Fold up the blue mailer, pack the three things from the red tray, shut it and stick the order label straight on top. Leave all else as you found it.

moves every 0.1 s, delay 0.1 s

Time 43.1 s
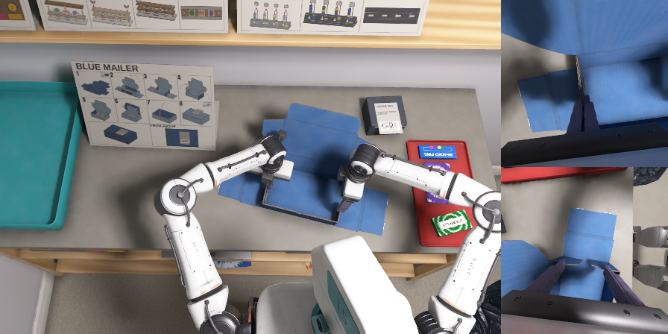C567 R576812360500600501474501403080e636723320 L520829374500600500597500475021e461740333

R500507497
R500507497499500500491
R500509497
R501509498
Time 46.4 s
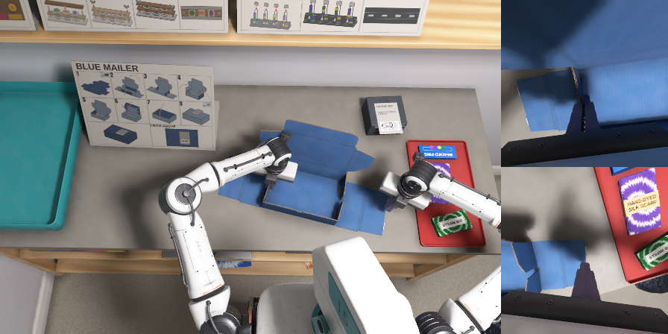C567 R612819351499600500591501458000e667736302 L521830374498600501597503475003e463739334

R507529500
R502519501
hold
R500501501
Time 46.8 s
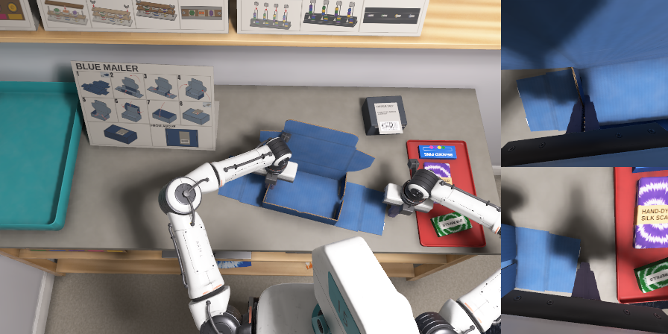C567 R617829350500600500597500474000e670741301 L521830374498600501597503475003e463739334

R500501501499500500500
hold
hold
R498504503
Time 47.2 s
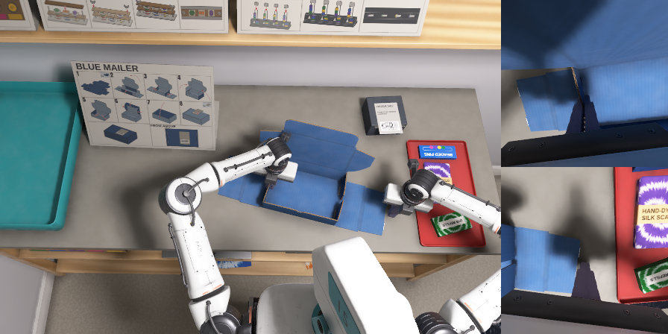C567 R617829350500600500597500474000e670741302 L521830374498600501597503475003e463739334

R495506504
R494505504
R493502503
R494498502
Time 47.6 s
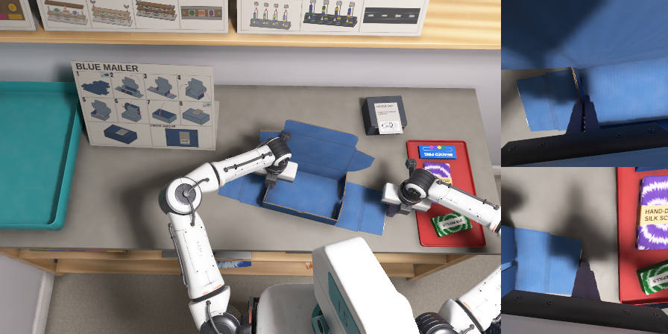C567 R616830351501600500597499474000e669741303 L521830374498600501597503475003e464739334

R496492502
R495483502
R493478503
R489475504e494487501
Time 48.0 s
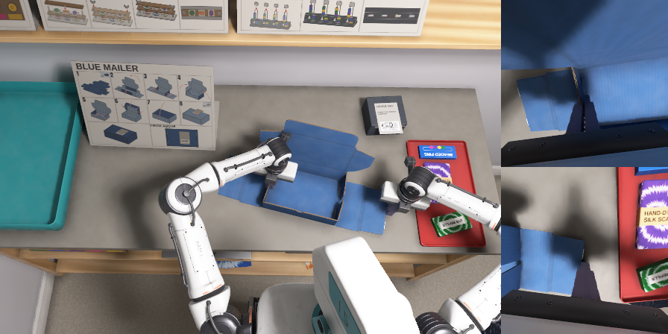C567 R614827351501600500597499474000e668740304 L521830374498600501597503475003e463739334

R484477505
R476487507
R470499508
R467509509
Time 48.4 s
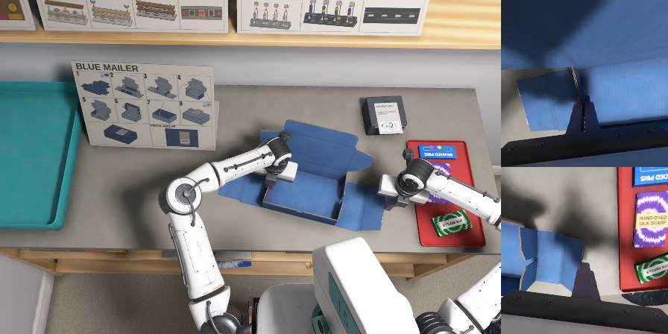C567 R609817352501600500597498474000e664735306 L521830374497600501597503475003e464739334

R465518509
R477517507
R488514504e491502508
R499515501
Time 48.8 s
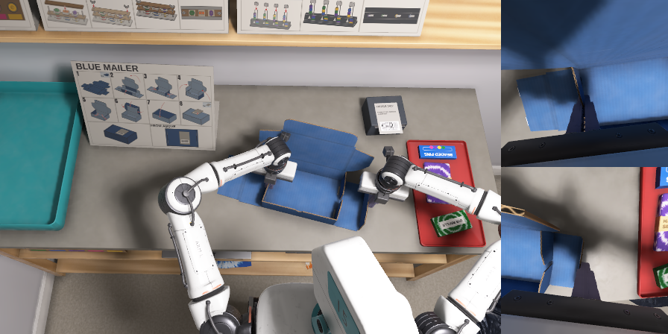C567 R597822356501600499597499474000e656736314 L521830374497600501597503475003e463739334

R507517499
R508519499
R504517500
R498510502
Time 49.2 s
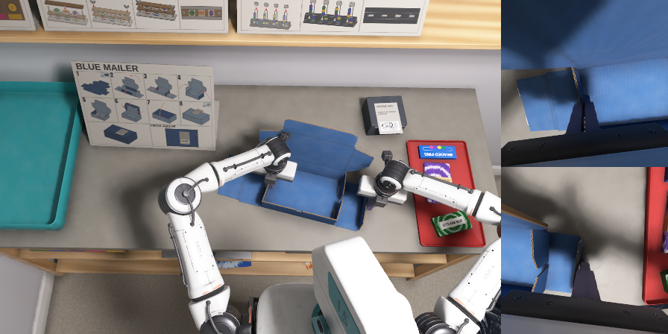C567 R599828355500600500597500474000e657738314 L521830374497600501597503475003e463739334

R493504503
R493497503
R496492502
R496488502
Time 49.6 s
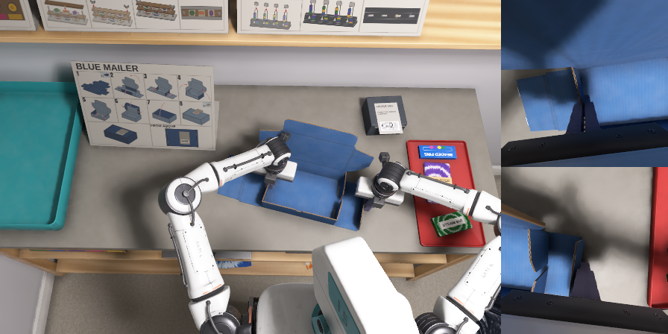C567 R597829355500600500597500474000e656739315 L521830374497600501597503475003e463739334

R495487503
R493484503
R489481504e493487500
R485479505
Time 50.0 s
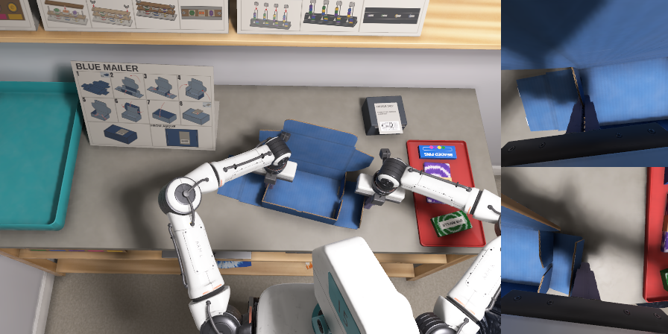C567 R596824356501600500597499474000e655737315 L521830374497600501597503475003e463739334

R483478505500499501510
R488476504
R494474503501500500536
R494475503
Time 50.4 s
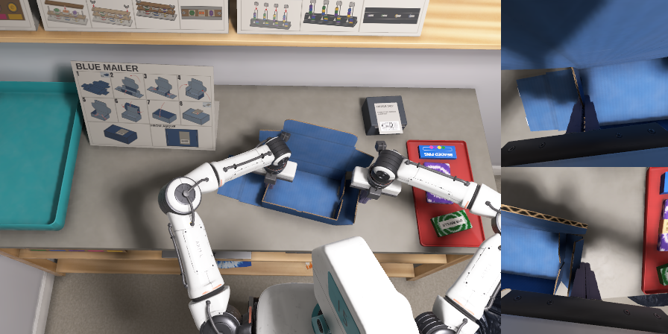C567 R591814357500600499597500475010e651732316 L521830374497600501597503475003e463739334

R492481503500500500531
R486489503
R481496501499500500514
R476501497e483495507
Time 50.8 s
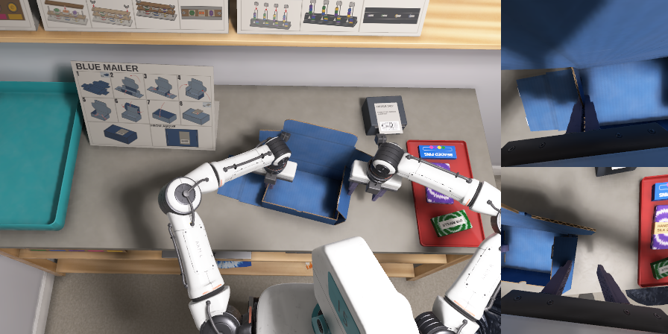C567 R587805358500600500597500474062e648728316 L521830374497600501597503475003e463739334

R475504494e483494506
R481511495
R488519497500500501494
R493522500
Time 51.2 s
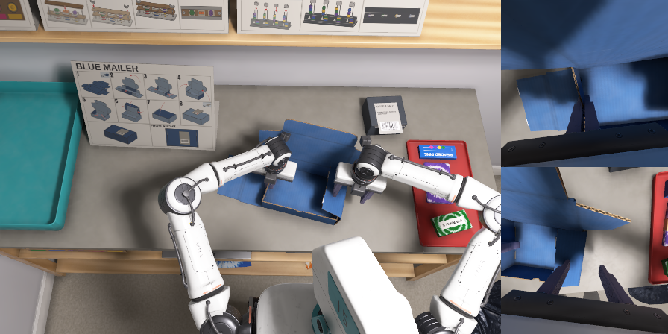C567 R577806356501600500597499474071e641727320 L521830374498600501597503475003e463739334

R494520501500499500482
R491515502
R487510504499500500497
R487508505
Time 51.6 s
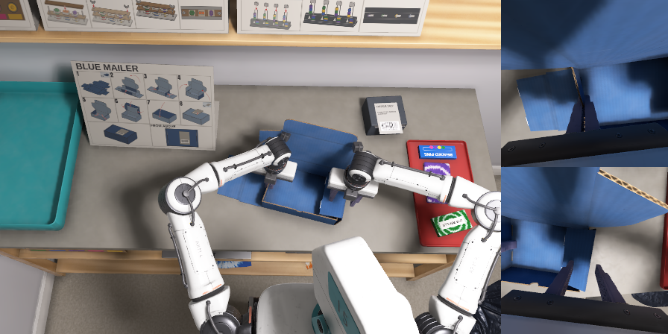C567 R574814356500600500597500475053e639730322 L521830374498600501597503475003e463739334

R490509504500500500490
R496510503
R500512501500500500489
R502515501
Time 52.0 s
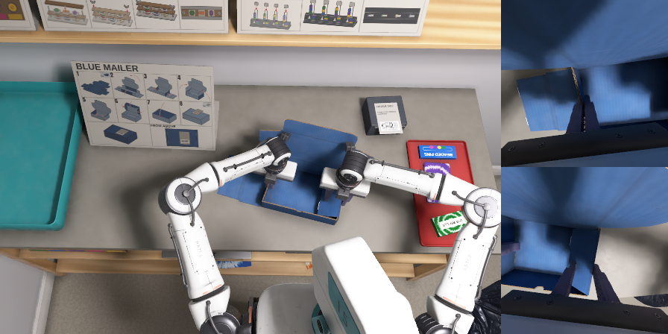C567 R570817357500600500597500474041e635732325 L521830374498600501597503475003e463739334

R501516501500499501490
R502516501500499501487
R501514501499500501490
R503514500499500501490e502502500
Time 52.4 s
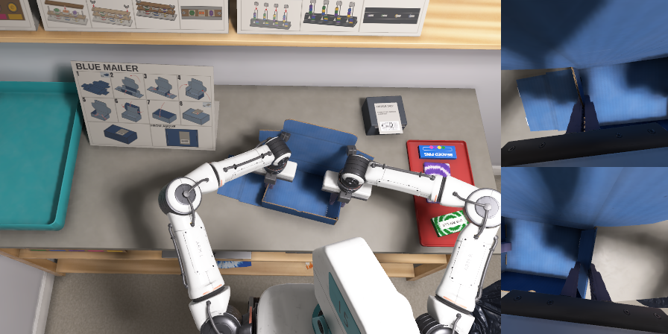C567 R572821357501600501597499474021e637733325 L521830374497600501597503475003e463740334

R504513500499499501491e503503500
R504511500499499500493
R503510500499500500495
R503509500
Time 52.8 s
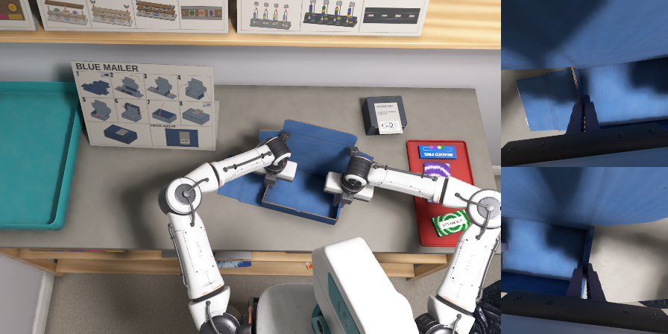C567 R574822356500600501597500474009e638733324 L521830374497600501597503475003e463739334

R503508500
hold
R503509500
R503513500498499496500
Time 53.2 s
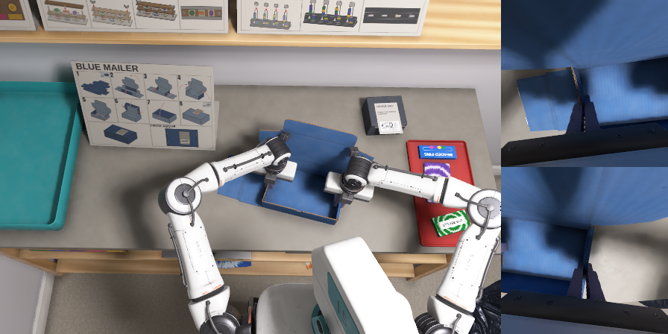C567 R574822356500600501597500474008e638733324 L521830374498600501597503475003e463739334

R503516500498499493500
R503517500498500494500
hold
hold
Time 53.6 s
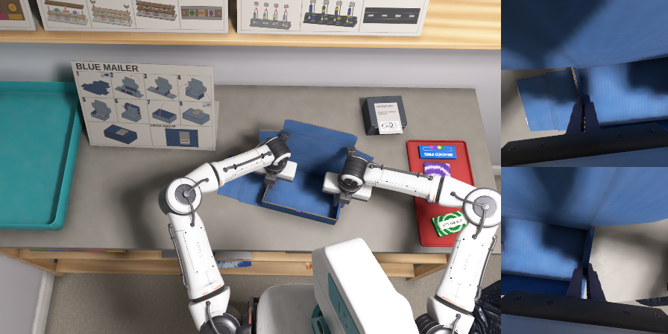C567 R574822356504600500596497474009e636733325 L521830374497600501597503475003e464740334

L495506501499501502500
L494499502499501498521
L494497502499501499500
hold
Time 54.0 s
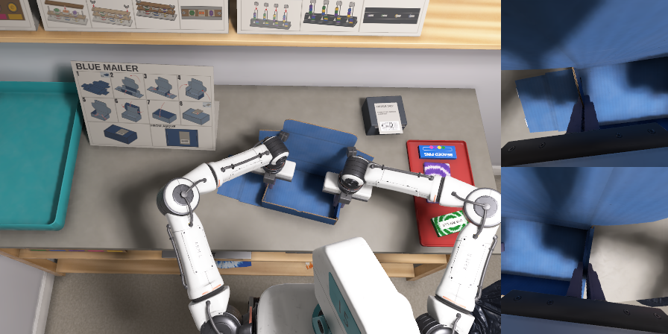C567 R574822356503600500597497474009e636733325 L521830374500600500597500474002e461740333

hold
hold
hold
L501499501
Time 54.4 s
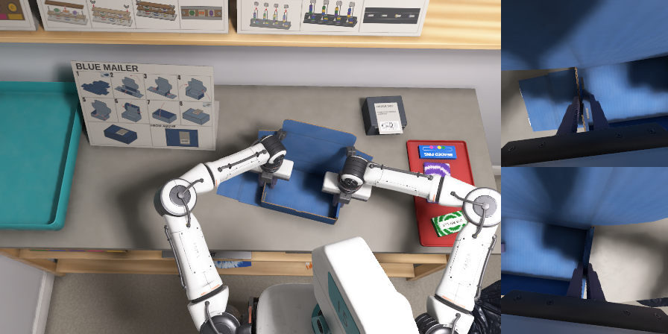C567 R573822356503600500597497474009e636733325 L519829375500600500597500474024e461740333

L503482500
L505464499
L503460499e500480493
L497467501e499484493
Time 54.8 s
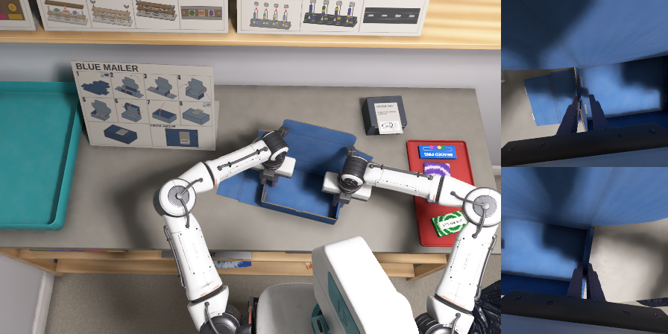C567 R573822356503600500597497474009e636733325 L521818374500600501597500474024e461734331

L479479509e489493492
L460490516e479501490
L450499519e476505489
L449505518499500500487e477508489
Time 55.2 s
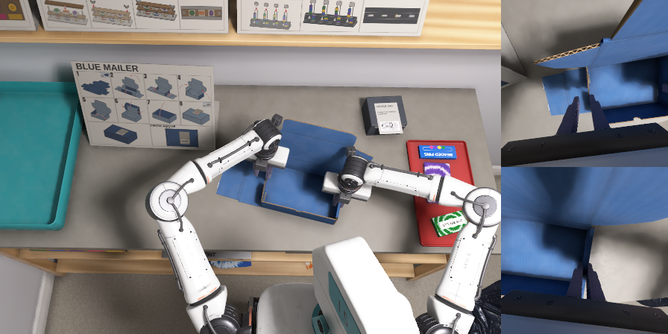C567 R573822356503600500597497474009e636733325 L512809377500600500597500474024e456732328

L450514516e479512491
L452522514500500500476e481513492
L456529513
L461533511
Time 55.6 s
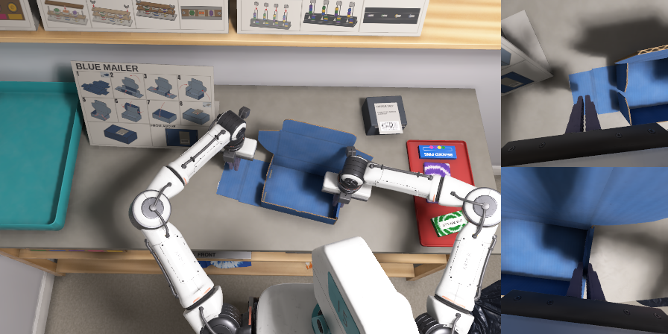C567 R573822356503600500597497474009e636733325 L490814384501600500597499474000e446737324

L475533507
L490530504
L499519502
L500508502
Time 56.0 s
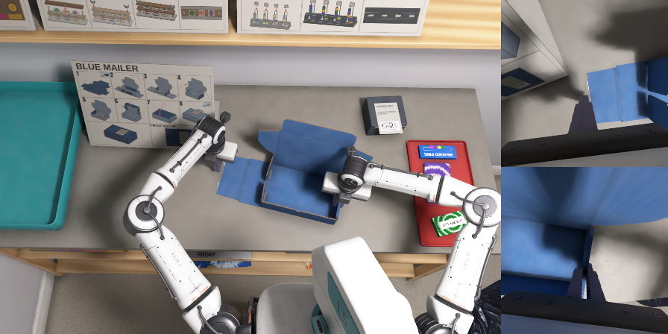C567 R573822356503600500597497474009e636733325 L479828387501600500597499474000e442744324

hold
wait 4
L501502502
hold
hold
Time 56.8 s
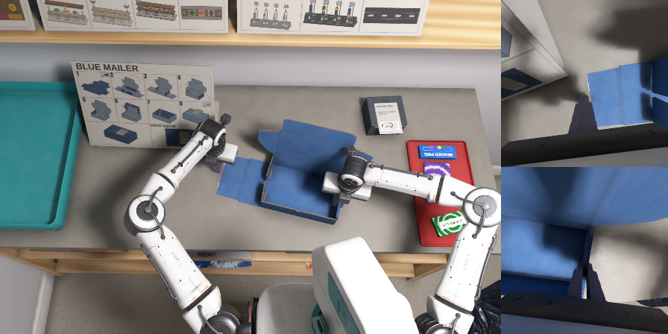C567 R573822356503600500597497474009e636733325 L479829388500600500597500474000e443745324

L500502502
hold
L500504501
L500506499499499500500
L502507499
L505504499
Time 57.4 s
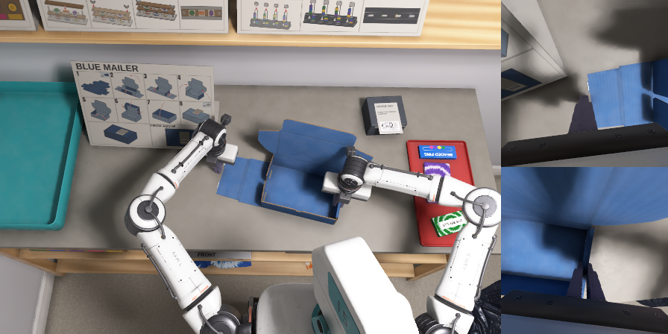C567 R573822356503600500597497474009e636733325 L479830387500600500597500474000e443746324

L506500500
L504495500
L503488501
L505481501e503487499
